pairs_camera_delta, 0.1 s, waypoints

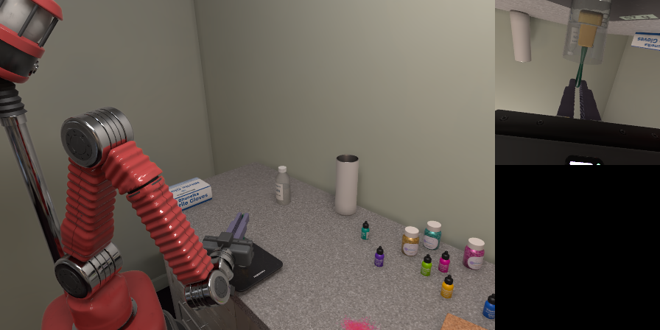R -14 154 980, 27 -45 85, -96 -4 28, 10. Camera 1578, -8 -92 -38

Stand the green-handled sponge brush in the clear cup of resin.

position x=+0 y=+11 z=+3 rotation rx=-0.1 ry=+0.0 rz=+0.1 grip=-3
